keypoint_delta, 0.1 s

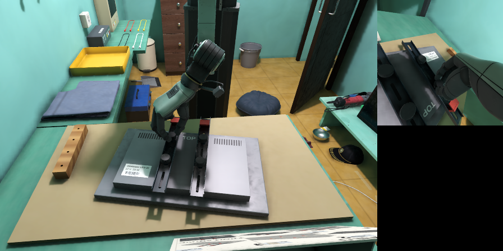R -56 491 574, 0 100 -1, -95 0 -33, 15, tips 13 39 147, 32 72 149, 7 75 149, -13 48 75. Base. Camera 595, -1 62 78, 100 1 0

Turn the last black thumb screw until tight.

R499499500488500491515500512t513533487i497486495m499483492r500500497 B500500500
